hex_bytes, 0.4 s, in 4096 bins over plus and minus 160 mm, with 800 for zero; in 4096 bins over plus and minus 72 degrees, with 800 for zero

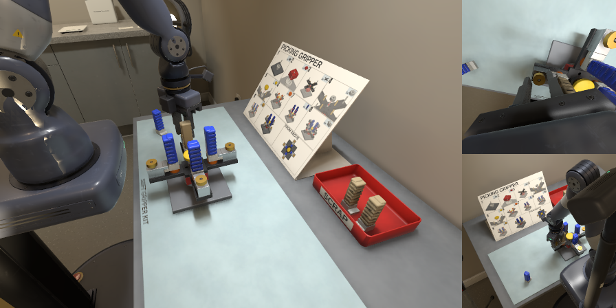R -134 340 550, 0 100 0, 76 0 -65, 33. Base. Camera 466, -2 61 80, 100 3 0

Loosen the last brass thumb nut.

7FB8037FA80480C806FF9800800800
